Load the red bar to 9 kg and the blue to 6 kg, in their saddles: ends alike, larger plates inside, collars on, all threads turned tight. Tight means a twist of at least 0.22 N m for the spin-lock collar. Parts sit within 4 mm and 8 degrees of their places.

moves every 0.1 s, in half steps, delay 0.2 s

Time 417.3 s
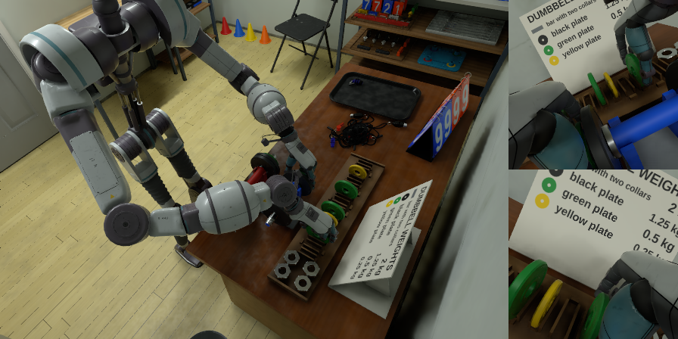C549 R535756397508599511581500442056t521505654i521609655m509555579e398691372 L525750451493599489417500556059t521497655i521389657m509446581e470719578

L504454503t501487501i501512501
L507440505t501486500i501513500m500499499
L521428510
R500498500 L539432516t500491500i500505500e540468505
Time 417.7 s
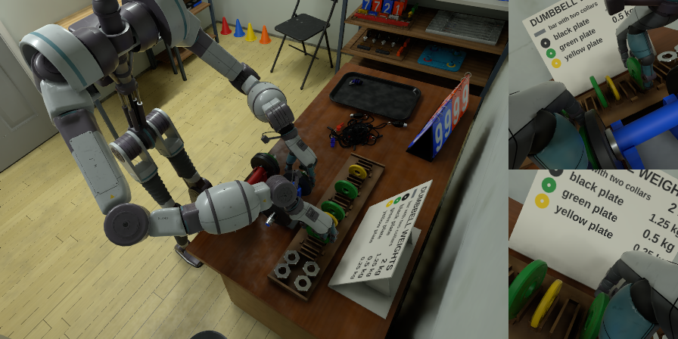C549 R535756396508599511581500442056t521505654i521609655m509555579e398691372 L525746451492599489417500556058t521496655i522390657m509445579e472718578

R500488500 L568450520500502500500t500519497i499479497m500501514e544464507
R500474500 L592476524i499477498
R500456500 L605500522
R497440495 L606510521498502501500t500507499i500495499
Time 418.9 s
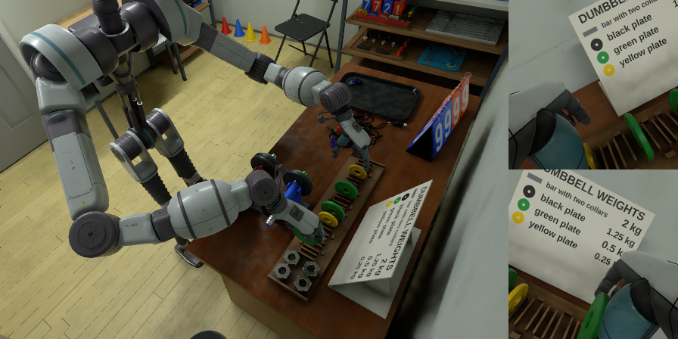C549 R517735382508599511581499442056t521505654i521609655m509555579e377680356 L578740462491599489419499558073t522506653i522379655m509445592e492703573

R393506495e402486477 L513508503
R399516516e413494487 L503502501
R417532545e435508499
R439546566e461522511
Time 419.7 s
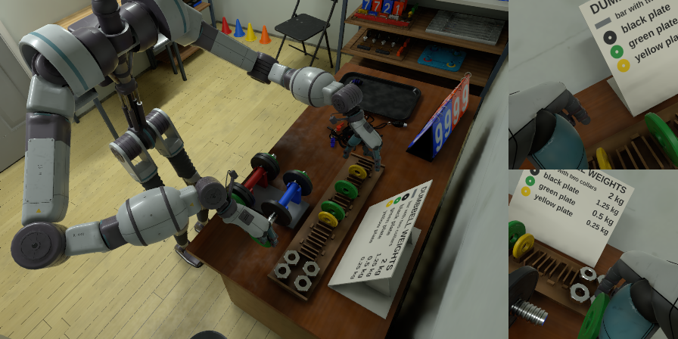C549 R485744390509599511582499443056t521505654i521609655m509555579e351683354 L585743463492599488419500558073t522506653i522379655m509445592e494703571

R501506515
R498502505
hold
hold
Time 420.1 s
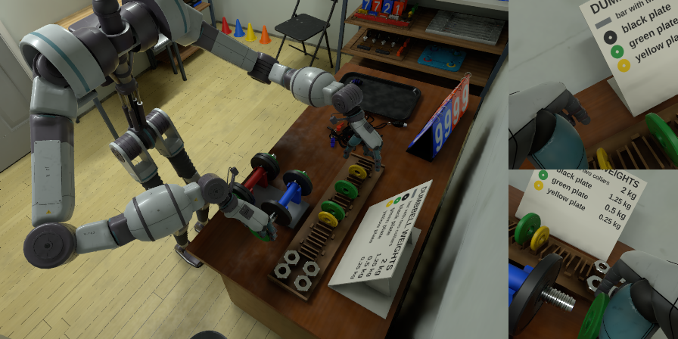C549 R485749396508599511582499443056t521505654i521609655m509555579e353686356 L585743463492599488419500558073t522506653i522379655m509445592e494702571

hold
hold
hold
R501496502
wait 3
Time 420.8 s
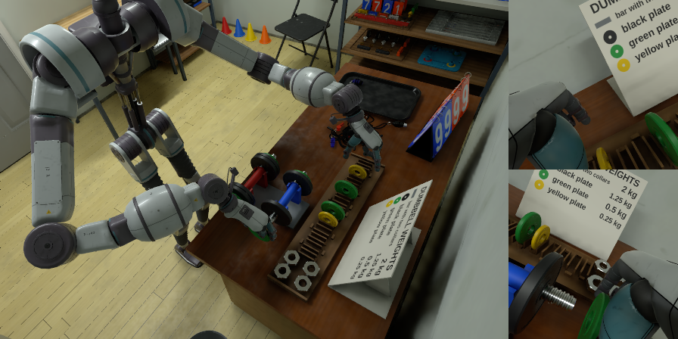C549 R484749396508599511582499443056t521505654i521609655m509555579e353686356 L585743463492599488419500558073t522506653i522379655m509445592e494703571

R513494503498496501500 L496512502t500495501i500503500
R524494508498494501500 L495528503t500494501i500504500
R529494519498496501500 L496548504500498500500t500494500i500504500
R525496523498498501500 L497556504i500504500
R519496524 L496554502t500497500i500504500
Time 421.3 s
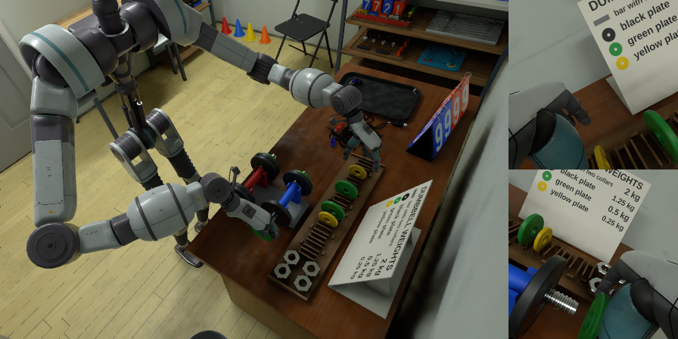C549 R487748397508599511583499444056t521505654i521609655m509555579e355686356 L584745464492599488419500558068t522502654i522382655m509445592e493703571

R514496520 L498544501t500497500i500503500
R513496522e523504506 L498534501t500490501i500508501m500500499
R518496527 L498526501t499500500i500500499m500500501
R522496531 L500516500t500499499i500501499
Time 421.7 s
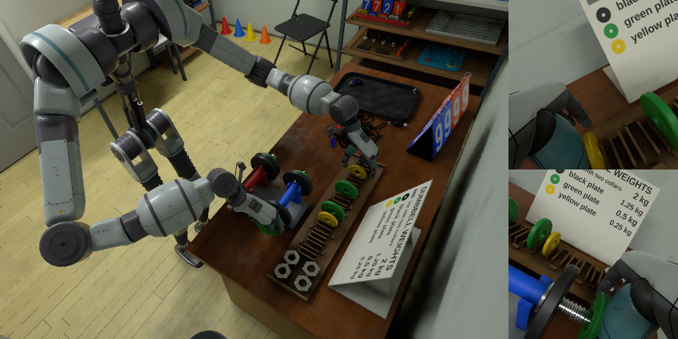C549 R491748402507599510584499445056t521505654i521609655m509555579e361689358 L584756464492599488418500558061t522498653i522387655m509445592e490706571

R522498536 Lt500499499i500501499
R520496531 Li500506500
R512500521t503532498i503469498m500501500 Lt500495500i500507500
R505500511t501511500i501489500 Lt500494500i500506500
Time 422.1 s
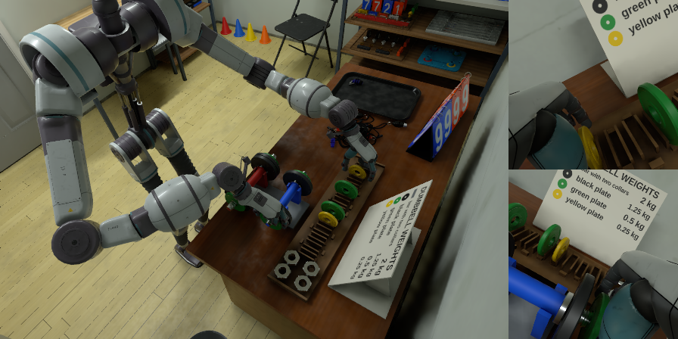C549 R495748408507599510584499445056t521505654i521609655m509555579e367691361 L584760464492599488418500557056t522494653i522390654m509445593e489707570

Rt500499500i500501500m500499500 Li500506500
R501498502m500499500 Lt500495500i500506500
Lt500493500i500507500m500500499
Rt501500500i500501500 Lt501478498i502522498m500500496
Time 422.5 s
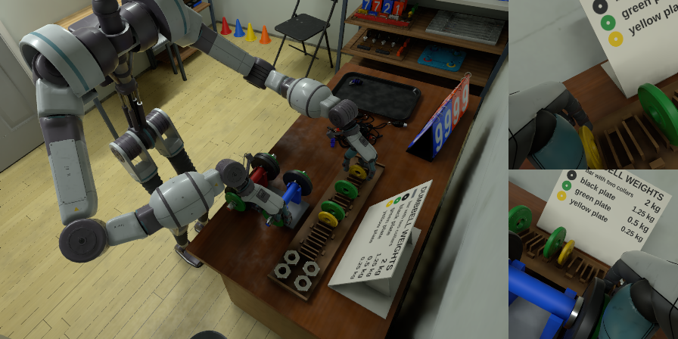C549 R497748411507599510584499445059t521504654i521610655m509555579e369693362 L583760464492599488418500557047t522489653i522397654m509445593e489707570

Rt500498500i500503500 Lt502463494i504535494
Rt501493500i501509500m500500504 Lt502459492i505539491m500500496
Rt501490500i501511500m500500507 Lt503457491i506541490m500500496
Rt502490499i501510499m500500507 Lm500500496
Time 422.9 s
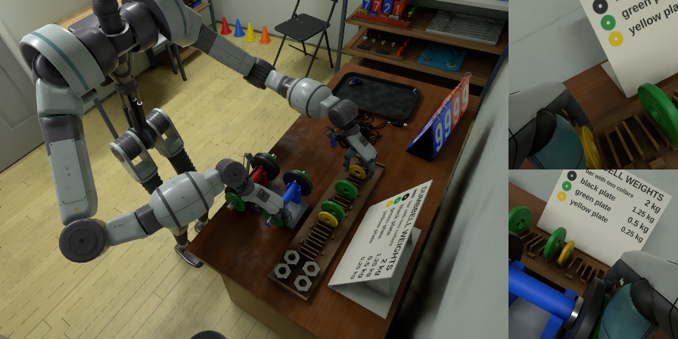C549 R497748411507599510584499445062t520501653i521613655m509554579e369693362 L583760464492599488418500557044t521487653i521400654m509445590e489707570

Ri501506499m500500508 Lm500500496
Rt501499500i500499500m500500508 Lm500500496
Rt500509502i500489502m500500504
Rt500519503i500480503m500500498 Lm500500496
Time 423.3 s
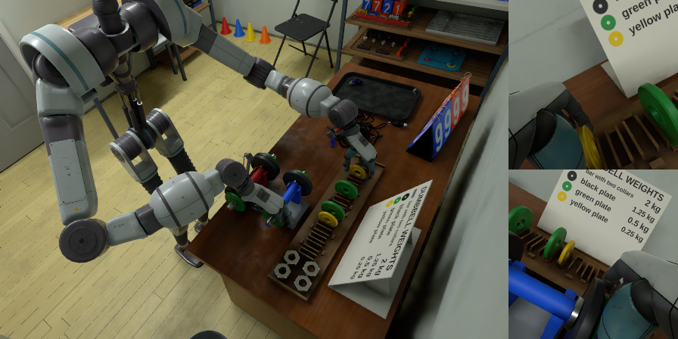C549 R497748411507599510584499445079t521490653i522625654m509554589e369693362 L584760464492599488418500557043t521486653i522400655m509445585e489707570

Rt501527503i502474503
Rt501520502i501482502m500500496 Lm500499497
R501498502t501509500i501492500m500500496
R500486500t501501500i501500500m500500496
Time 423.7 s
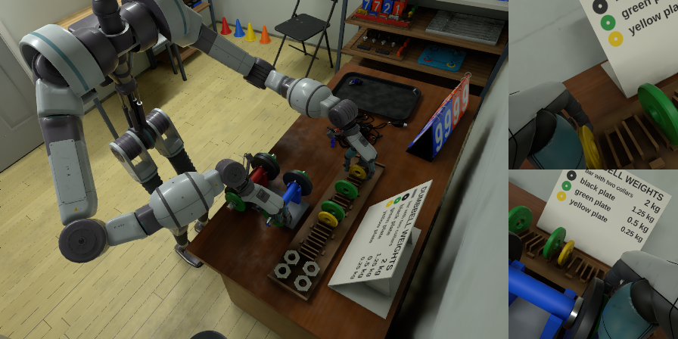C549 R497748411507599510584499445058t521504655i521610657m509554588e369693362 L583760464492599488418500557043t521486653i522400655m509445580e489707570

R499472498t501496499i501504499m500500496e504484489
R498450496t500495499i500505499m500500496e505474484
R500436496m500501498 L500498500
R514422493t500494499i499508499m500500508 L498488501
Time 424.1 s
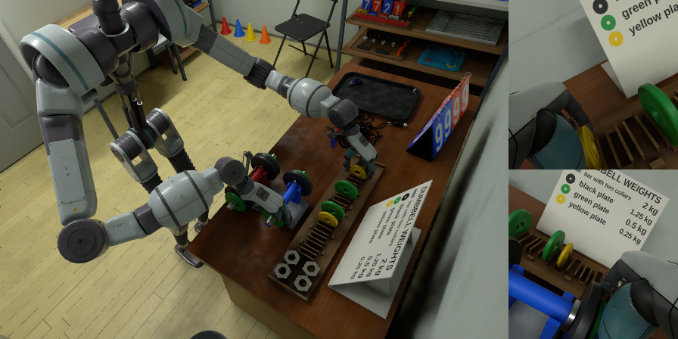C549 R497743410508599510584499445063t521501654i522613656m509554583e370690360 L584760464492599488418500557044t521486653i522400655m509444579e489707570

R535418494i500506499m500501509 L500476500
R570432497501502502500m500501508e571476503 L503458501
R597462501m500500504e591484517 L498446501
R611494503500502500500e596498531 L480438501
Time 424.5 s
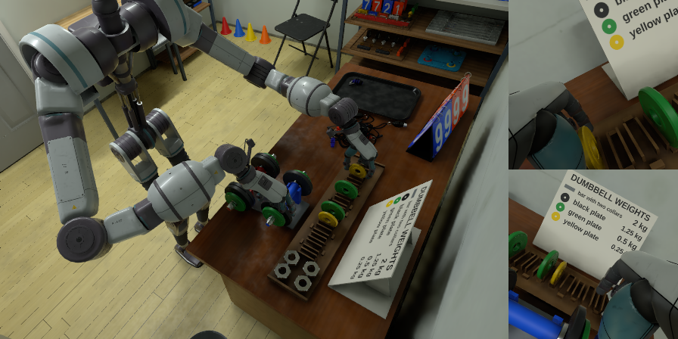C549 R504727409507599510583499445072t521495654i521621655m509555591e378685359 L583755464492599488418501557044t521486653i522400655m509444579e490706571

R612518505501502497500e589506541 L456436502501500502500
R607536505501502497500 L428454504
R603544505501502497500 L406476504
R593554503499502498500 L394502506500498500500
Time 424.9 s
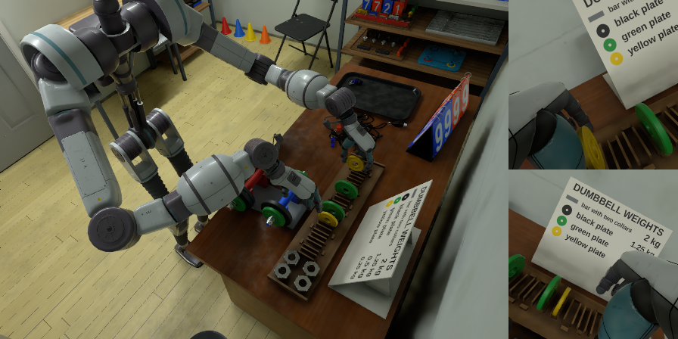C549 R527729410507599511583501444072t521495654i521621654m509554593e397685367 L576744464492599488418500557044t521486653i522400655m509444579e489705576

R582554504 L396510507
R561542501498502496500 L400514505
R537530502e524504522 L400520505501500502500t505458491m500500499
R513516500 L406520504
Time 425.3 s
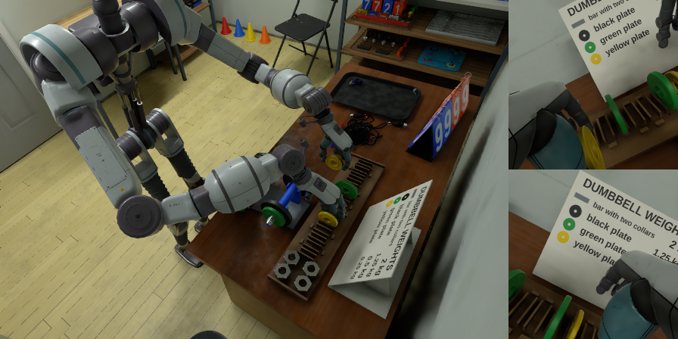C549 R543738411507599511582501443072t521495654i521621654m509554593e408687375 L557745466493599488417501556044t521486653i522400655m509444579e482709584

L417516503
L441512502e476506519
L465510502e487502511
L487504500e496500504
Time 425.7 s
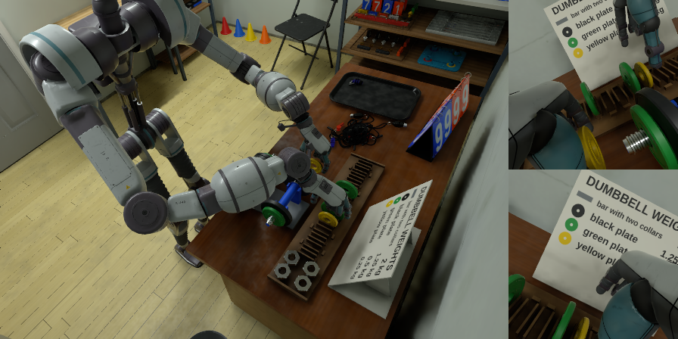C549 R546741411508599511582500443072t521495654i521621654m509554593e411687378 L537749466493599489417501556044t522486653i522400655m509444578e471713591

L496502500e498500501
Le502500499
hold
R498504501i500497500
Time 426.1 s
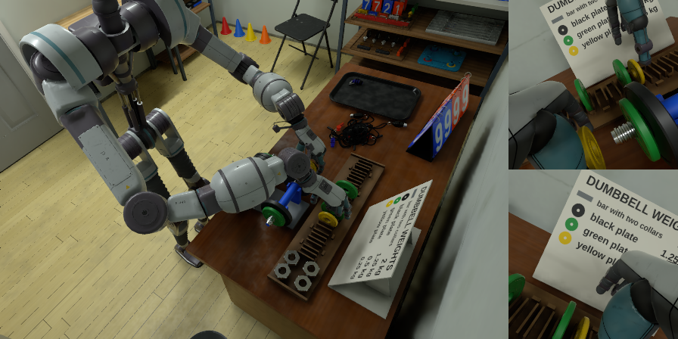C549 R546741411508599511582500443072t521495654i521621654m509554593e411687378 L535750466493599489417500556044t522486653i522400655m509444578e470713592

R499510503t500504500i500494500
R499524503i500494500
R497544504500502500500i500495500
R496554502t500503500i500497500
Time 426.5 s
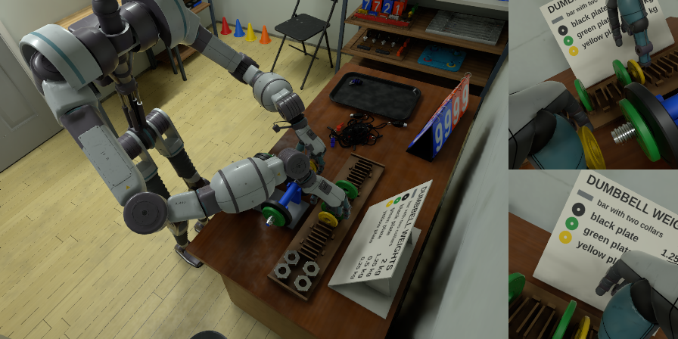C549 R546743411508599511582500443068t521497654i521616654m509554593e411688378 L535750466492599489417500556044t522486653i522400655m509444578e471713592

R496552502t500503500
R498544501502500499500t500503500e498512510
R500534500t500499500i500499500
R500524500t500504501i500493501m500500499
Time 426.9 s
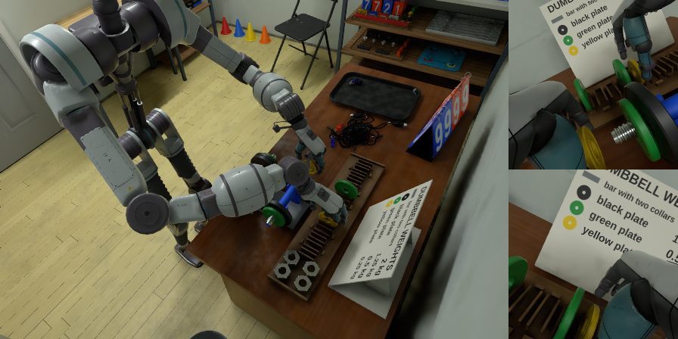C549 R545753412508599511581500442062t521501654i522613654m509554593e410692381 L535750466492599489417500556044t522486653i522400655m509444578e471713592

R498516501t500500499i499500500m499500500
Rt500499500i499500500
Rt500505500i500494500m500500499
Rt500501500i500499500m500500501
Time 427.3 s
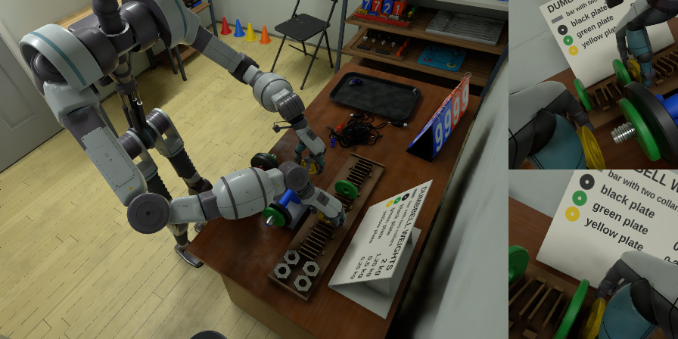C549 R545758412508599512581500442058t521503654i521610655m508554592e409694382 L535750466492599489417500556044t522486653i522400655m509444578e470713592

R500500500t500503500i500497500
Rt500502500i500497500m500500501
Ri500496500
Rt500503500i500496500
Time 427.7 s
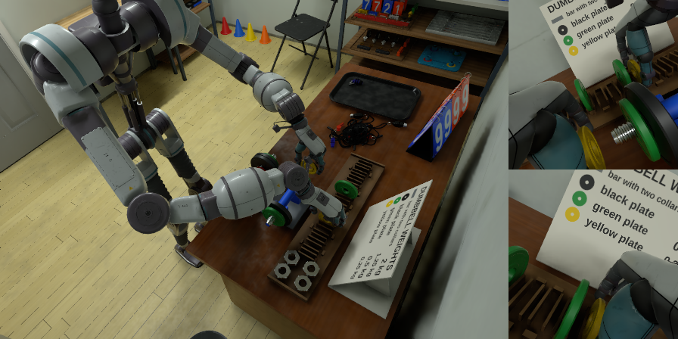C549 R545758412508599512581500442055t521505654i521607655m508554593e409694382 L535750466492599489417500556044t522486653i522400655m509444578e470713592

Ri500501500
Rt500502500
Rt500503500
Ri500501500
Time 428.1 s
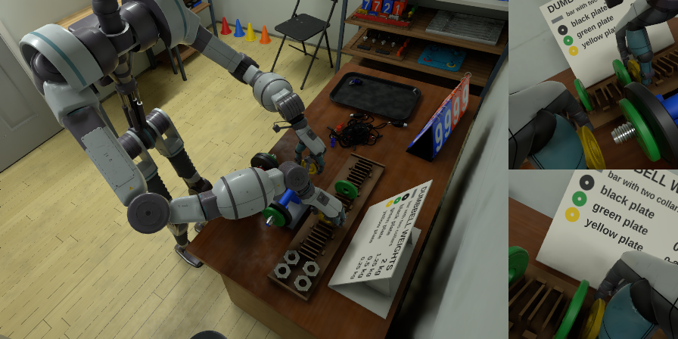C549 R545758412508599512581500442051t521508654i521605655m508554593e409694382 L535750466492599489417500556044t522486653i522400655m509444578e470713592

Rt500503500
Rt500503500
Ri500501500
Rt500503500
Rt500503500
Rt500498500i500501500
Rt500510499i501489500m500500498
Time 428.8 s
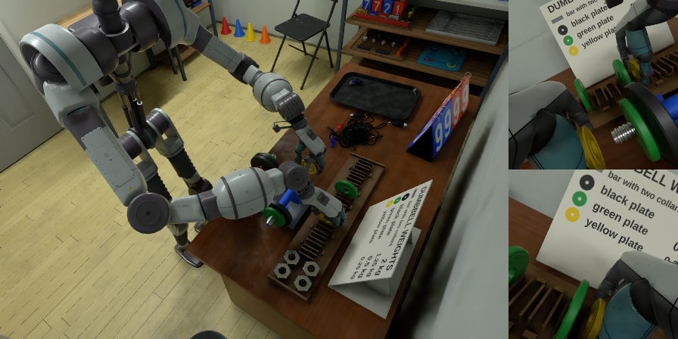C549 R545758412508599512581500442047t521513654i521606655m508554593e409694382 L535750466492599489417500556044t522486653i522400655m509444578e470713592

Rt501525497i503474498m500499496
Rt503539492i505462493
Rt503538492i505462493m500500496
Rt503541490i505459491m500500496
